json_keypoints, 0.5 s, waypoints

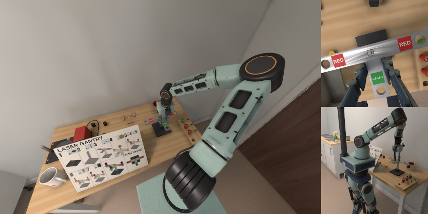R 428 -96 166, 12 2 -99, 2 -100 -1, 37. Base. Camera -5 104 784, 65 -27 -71, -38 -93 0
{"arm": {"points": [413.9, -98.1, 285.2, 427.7, -67.9, 166.5, 428.7, -124.7, 165.7]}, "base": [0.0, 0.0, 0.000]}

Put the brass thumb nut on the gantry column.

{"arm": {"points": [413.8, -98.1, 286.7, 427.7, -61.3, 168.1, 429.0, -131.3, 167.2]}, "base": [-0.2, 0.0, 0.000]}
